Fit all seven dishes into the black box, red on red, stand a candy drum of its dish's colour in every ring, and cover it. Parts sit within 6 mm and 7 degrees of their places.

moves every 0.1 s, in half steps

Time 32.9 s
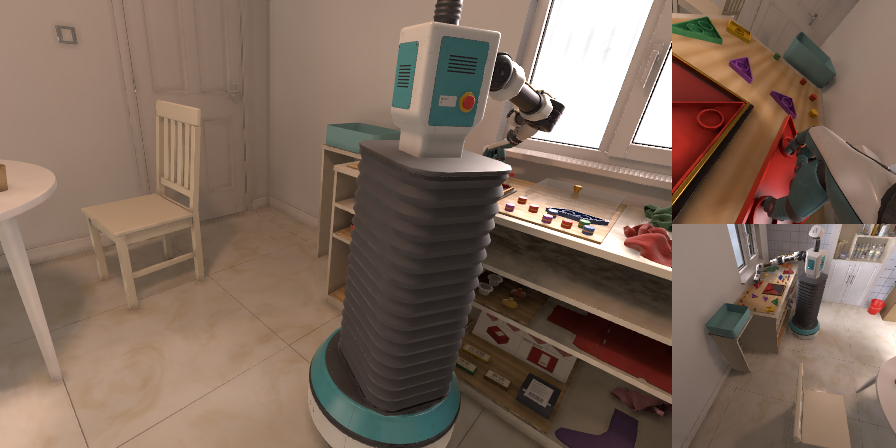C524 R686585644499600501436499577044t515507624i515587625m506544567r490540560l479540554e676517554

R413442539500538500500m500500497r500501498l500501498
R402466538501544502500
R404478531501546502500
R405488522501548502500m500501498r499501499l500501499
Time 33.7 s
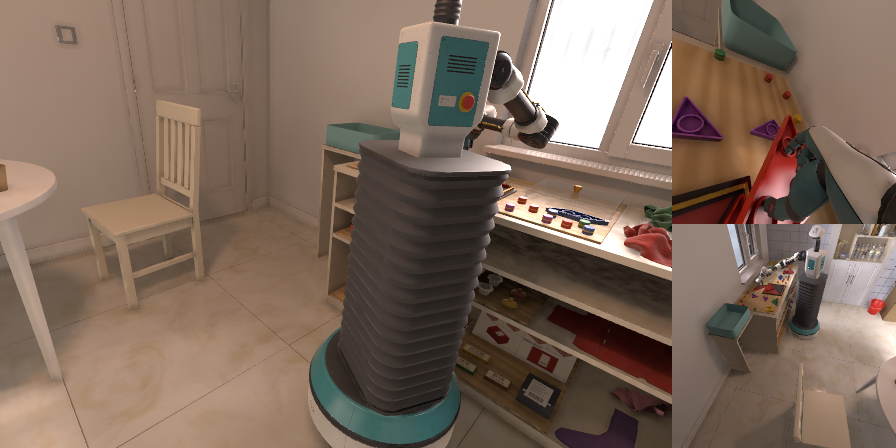C524 R649577652500600501497499600044t515507624i515587625m506545563r490542557l478542551e672530549

R410496449502568499500
R419496424500570500500
R429496406500570500500r500501499
R441500386499568498500
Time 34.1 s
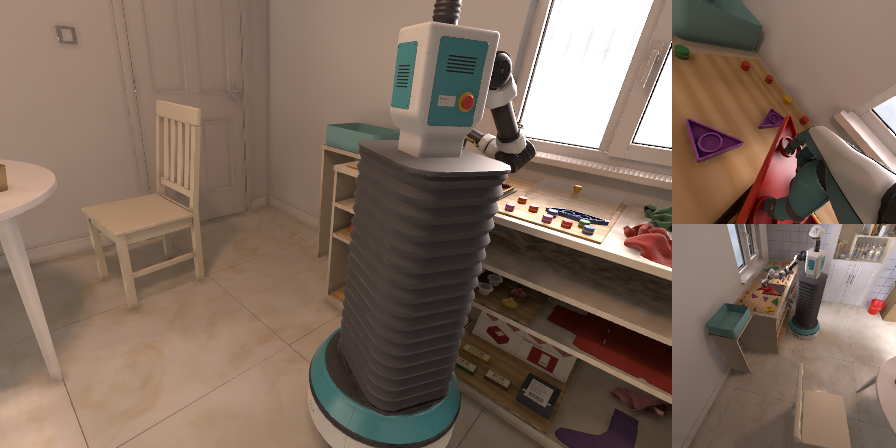C524 R634576637500600502543498590044t515507624i515587625m506545563r490542556l478542551e656551543

R452508380499562498500
R465518390499550498500
R478526412497536500500
R489530445496520498500
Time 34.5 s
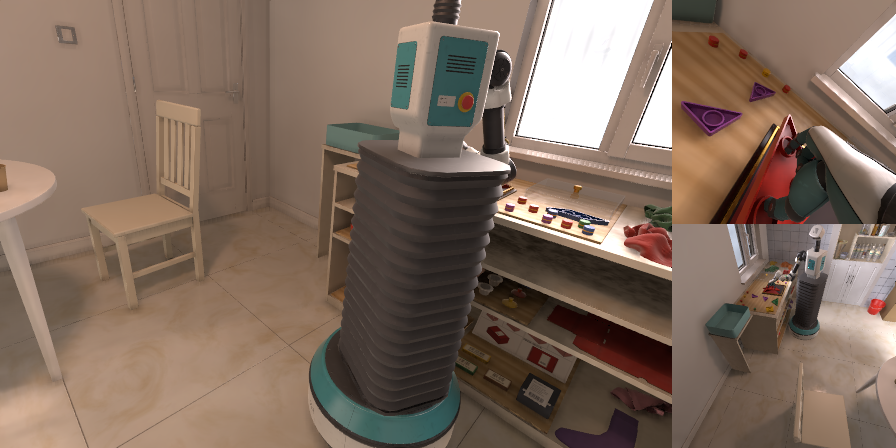C524 R628579619500600503567498574044t515507624i515587625m506545563r490543556l478542551e638565532

R496528473496510498500
R497518490
R497508497
R497502500
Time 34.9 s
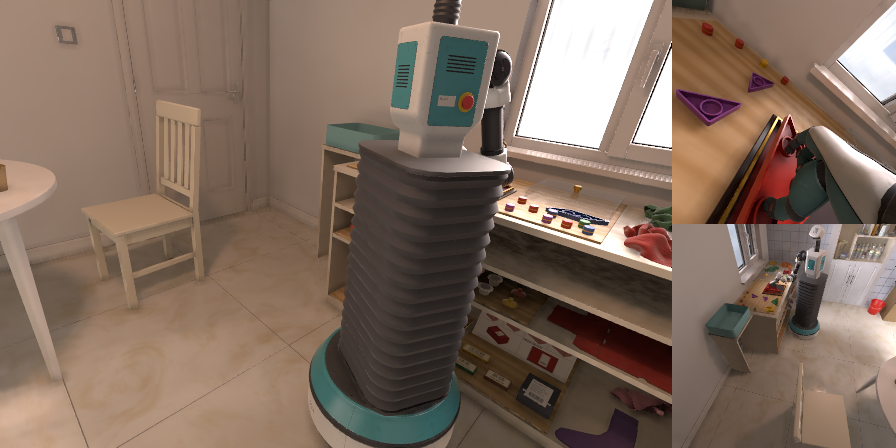C524 R627583616501600501570499571044t515507624i515587625m506545563r490543556l478542551e634567528

hold
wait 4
R498496501
R500498503
hold
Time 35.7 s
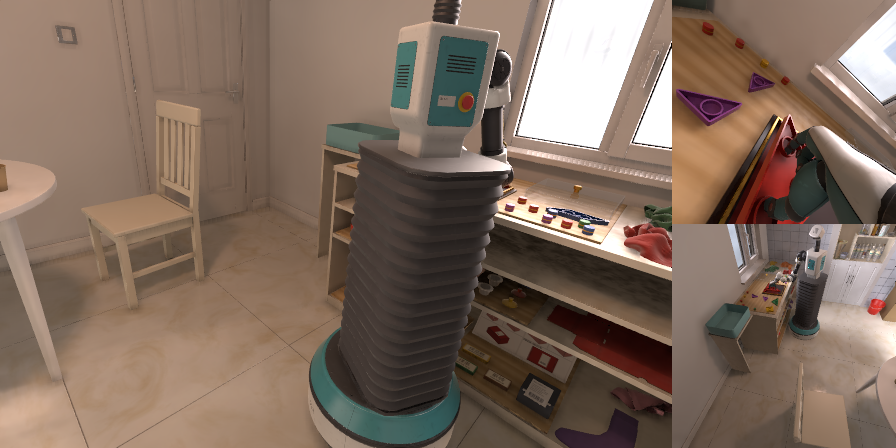C524 R627584616501600501570499571044t515507624i515587625m506545563r490543556l478542551e634567528

hold
hold
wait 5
R499498498
R500502497
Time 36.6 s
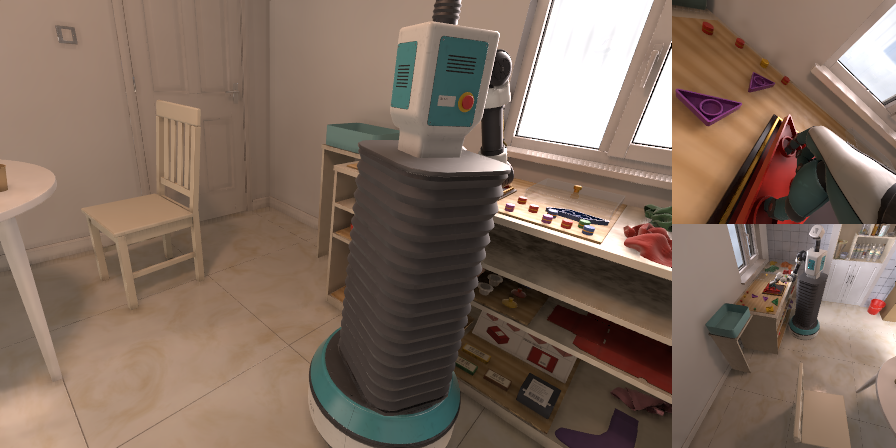C524 R628584616501600501570499571044t515507624i515587625m506545563r490543556l478542551e634567528

R500514497
R499526498
R497528500
R497520500
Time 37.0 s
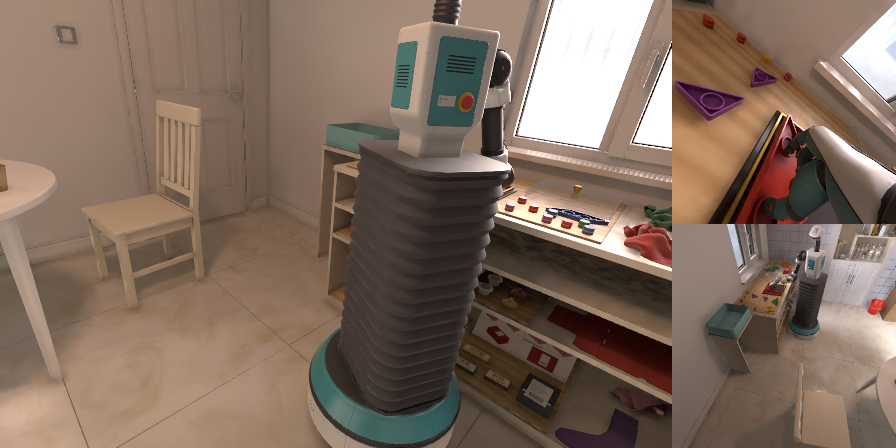C524 R628589616501600501570499571044t515507624i515587625m506545563r490543556l478542551e634567526

R499512498
R499510498
R497508500
R497504503
